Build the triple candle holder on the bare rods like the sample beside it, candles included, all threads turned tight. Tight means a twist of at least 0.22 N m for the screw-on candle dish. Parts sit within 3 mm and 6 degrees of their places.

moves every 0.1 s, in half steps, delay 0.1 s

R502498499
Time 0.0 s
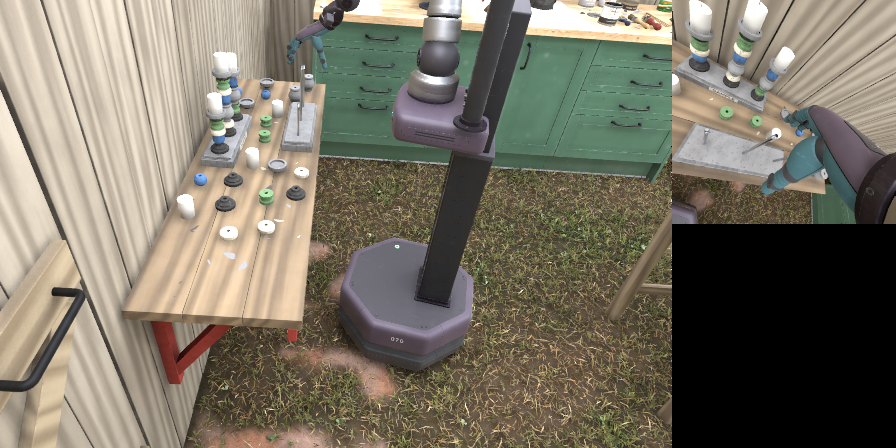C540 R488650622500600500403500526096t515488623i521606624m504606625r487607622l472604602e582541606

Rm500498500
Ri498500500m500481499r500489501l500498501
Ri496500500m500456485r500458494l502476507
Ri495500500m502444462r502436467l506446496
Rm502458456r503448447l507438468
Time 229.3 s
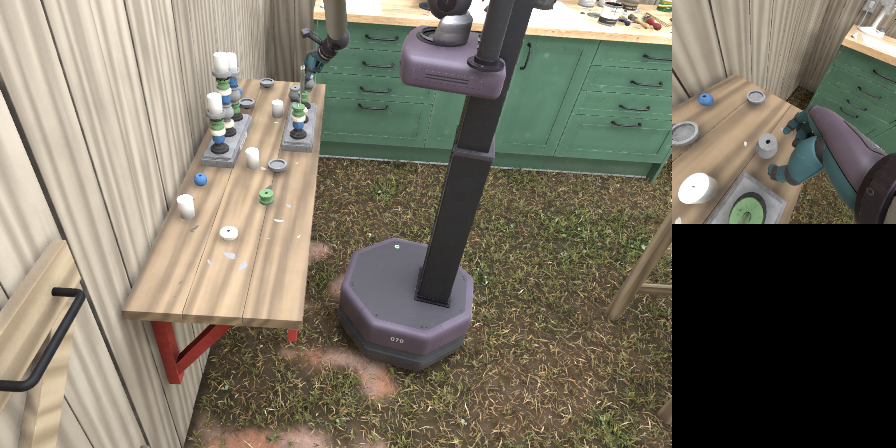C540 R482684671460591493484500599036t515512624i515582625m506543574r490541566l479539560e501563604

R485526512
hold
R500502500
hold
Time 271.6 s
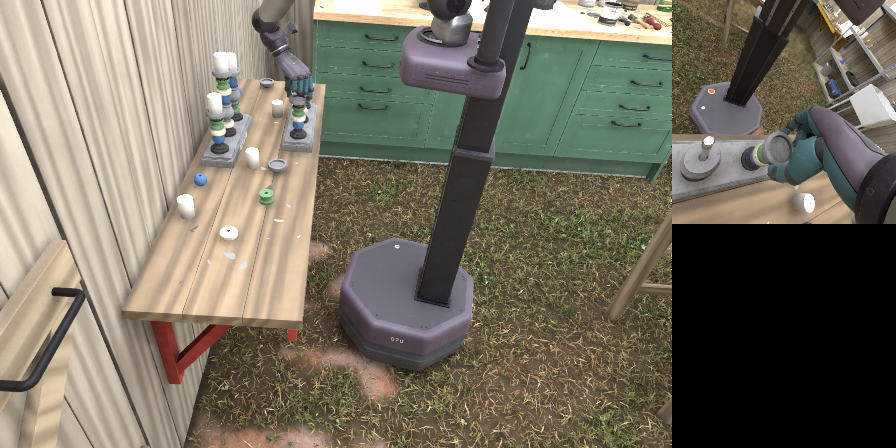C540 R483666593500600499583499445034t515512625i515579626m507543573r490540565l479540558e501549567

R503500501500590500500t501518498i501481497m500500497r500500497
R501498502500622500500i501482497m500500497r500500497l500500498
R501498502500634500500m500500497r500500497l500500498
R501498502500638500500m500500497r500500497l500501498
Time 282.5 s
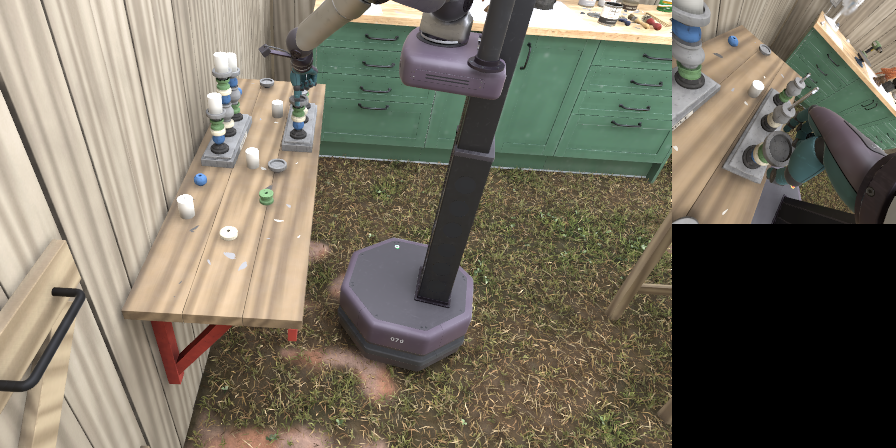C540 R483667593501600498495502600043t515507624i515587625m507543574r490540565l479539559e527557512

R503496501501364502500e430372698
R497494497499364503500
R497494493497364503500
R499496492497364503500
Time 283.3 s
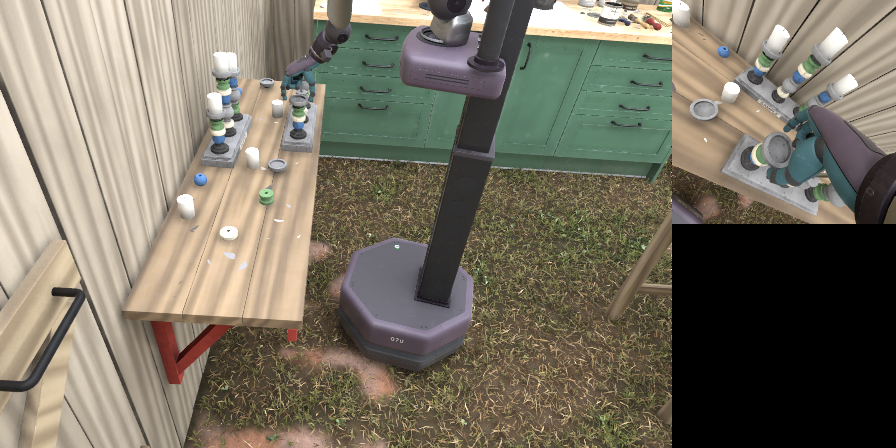C540 R482667593500600501401501483043t515507624i515587625m507543574r490540566l479539560e510533573

R507498502496360500500e480530555
R508498503497360499500
R508500503499360498500
R508500503500360500500
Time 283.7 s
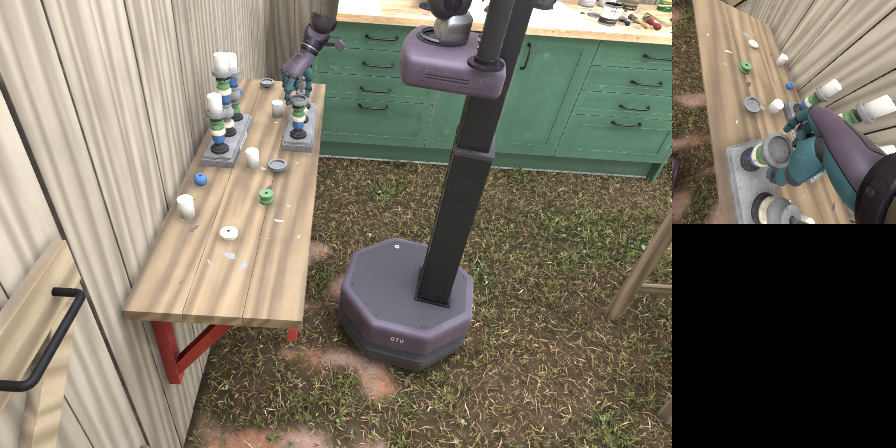C540 R483666592500600500445500416043t515507624i515587625m507543574r490540566l479539560e507538579

R506500504500358500500
R506498504499360498500
R503498503499360498500
R503498503499364498500
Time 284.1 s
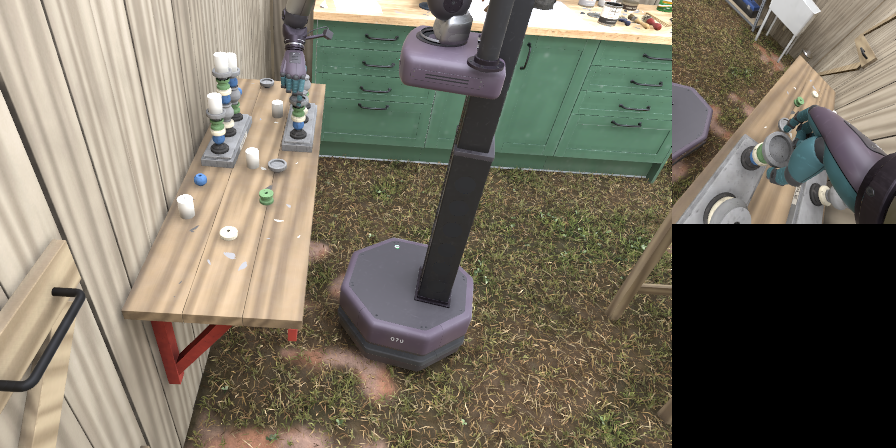C540 R483666593499600500516500401043t515507624i515587625m507543574r490540566l479539560e503544577

R503500501500372500500t500503500i500497500
R503500501500406500500t500505500i500496500
R503500501500448500500i500496500
Rt500504500i500495500
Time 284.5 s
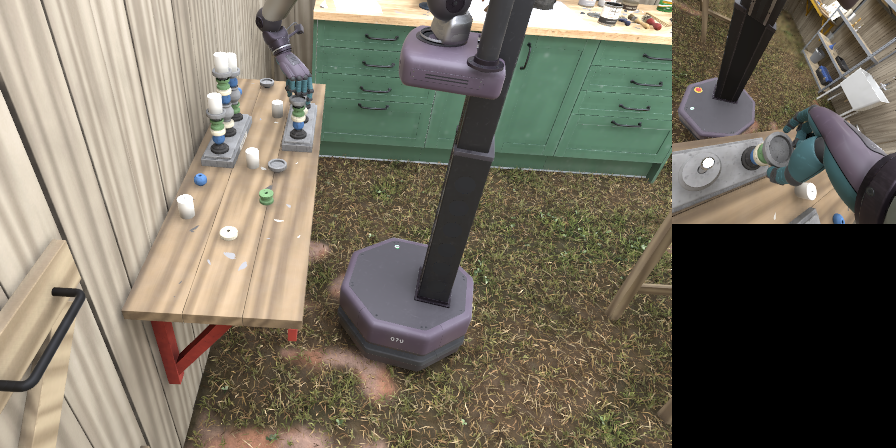C540 R483667593500600499581500442039t515510624i515584625m507543574r490540566l479539560e501549567

Rt500504500i500495500
R503500501t500499500i500495500
Rt500499500i500499500
Rt501506500i501494500m500500499r500500499l500500499
R503500501500504500500t501513499i501488498m500500497r500500497l501501498
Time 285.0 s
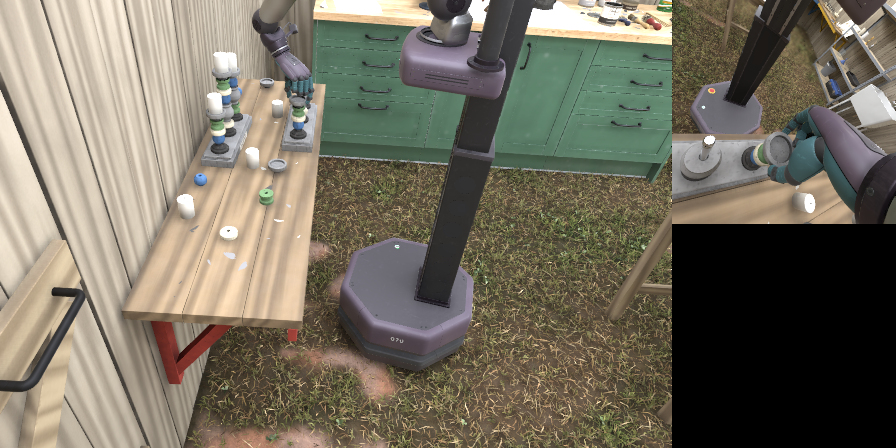C540 R483667593500600499584500445037t515510624i515580626m507543574r490540566l479539560e501550566

R503500501500534500500t501518498i501483497l501501497
R502500499500574500500i501483497m500500497r500500497
R501498502500610500500t501519497i501482497m500500497r500500497l501500498
R501498502500628500500m500500497r500500497l500500498
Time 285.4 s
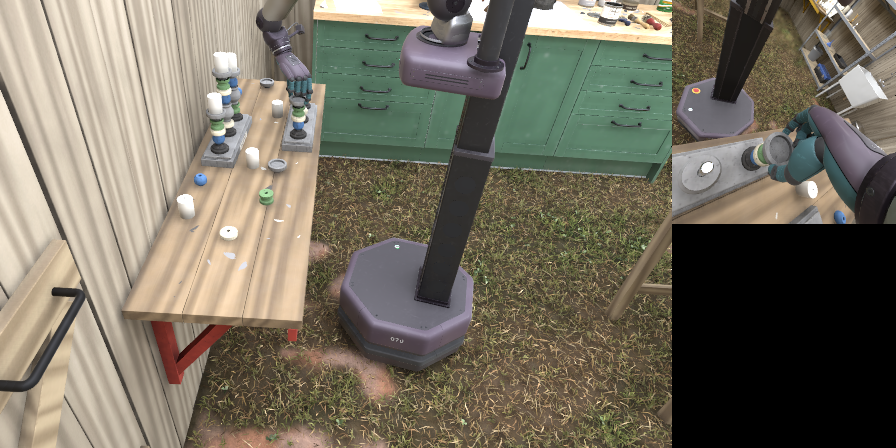C540 R483667593500600500560500420034t515512624i515578625m507543570r490540562l479540556e501548571

R501498502500636500500m500500497r500500497l500500498
R501500502500640500500t501518498i502482497m500500497r500500497l500500498
R501498502500640500500
R501498502501640502500m500500497r500501497l500501498
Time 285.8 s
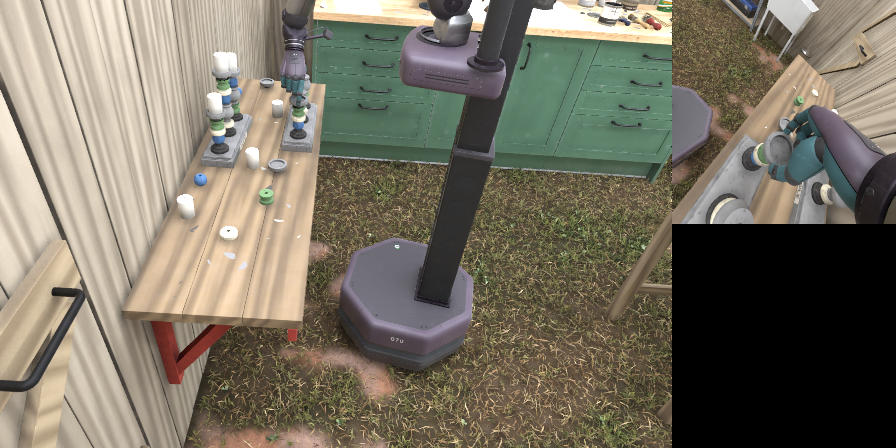C540 R483667593501600500482500402033t515512624i515578625m507543567r490540559l479540554e505542578

R501498502501638502500
R501498502501638502500e526458494
R501498504500638500500m500501498r499501499l500501499
R503500503500636500500e513480439
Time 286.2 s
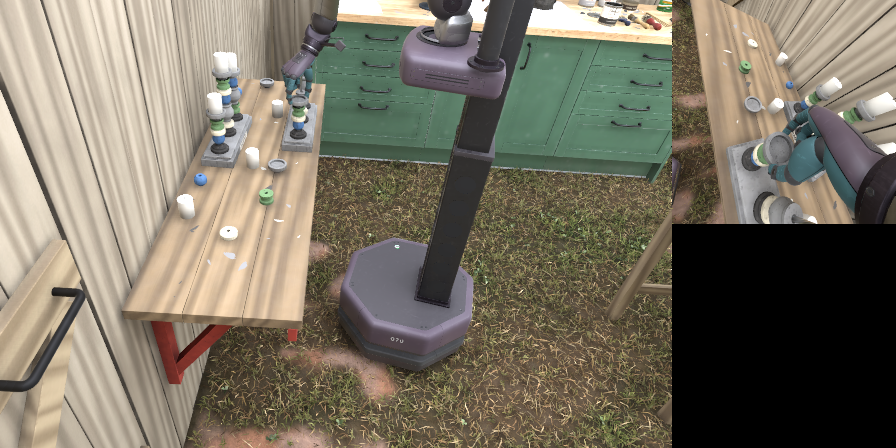C540 R483667593500600499416500446034t515512624i515578625m507543564r490541557l478541552e509534579

R503500503500634500500e509494394
R503500503502632499500m500501499r500501499l500501499e512504363
R504500505502632499500
R504500505504634499500
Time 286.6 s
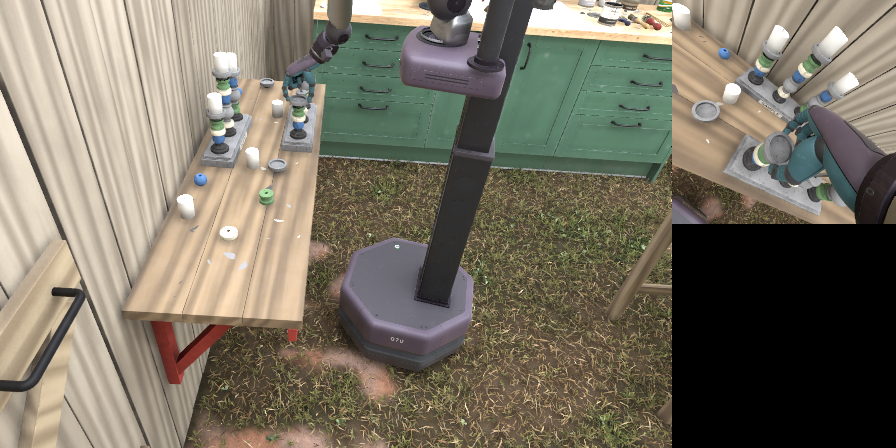C540 R483667593501600499403501523034t515513624i515578625m507545563r490542556l478542551e511533560

R507500506504634499500
R508500503502634499500
R506500500500634500500e577614280
R503500497501632502500t497518497r500501500e576644302
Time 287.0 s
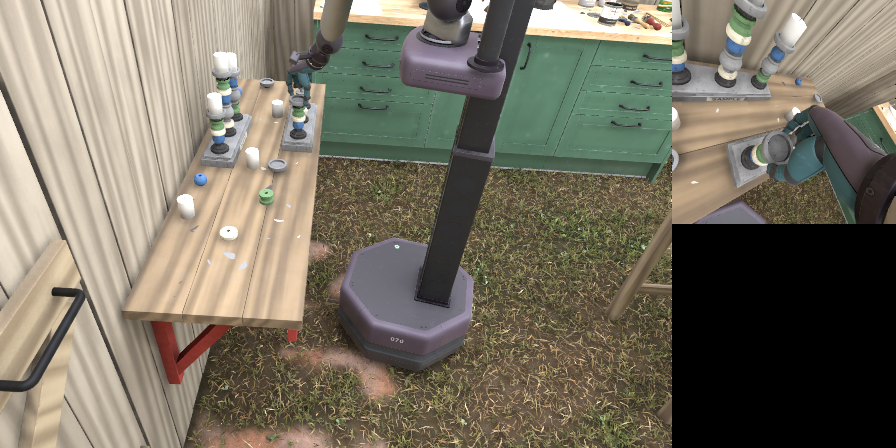C540 R483667594501600499449501586034t517512624i516578625m507545562r490542556l478542551e520541529

R500498496503632501500
R499498498504636499500
R500498500501636497500
R502498499501632497500t503518498
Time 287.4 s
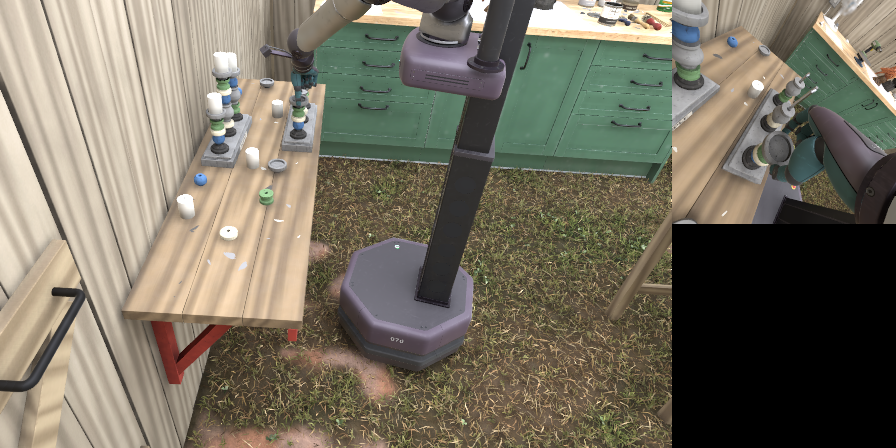C540 R483667593499600499526501597034t510513624i516579625m507545562r490543556l478542551e526565511

R504498499501612497500t507518498
R498498501502572499500t511518498
R495498504500534500500t514517499
hold
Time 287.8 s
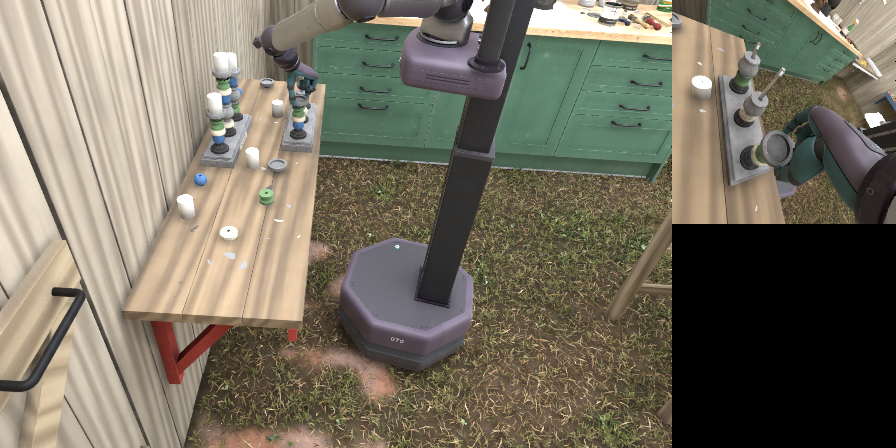C540 R484667593500600500569500572032t506514623i516577625m507545562r490543556l478542551e519571515

Rt516517498
hold
Rt517517498
hold
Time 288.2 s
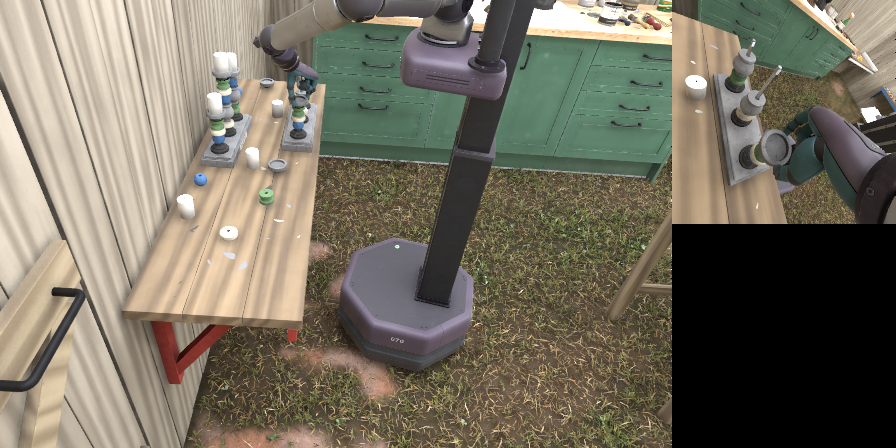C540 R484667592501600499570500571031t509514624i515576625m507545562r490543556l478542551e519571516

Rt514518498i501486498
Rt510513499i501490499
Rt503504500i501497500
Rt500499500i500501500
R495498508t500497500i500503500
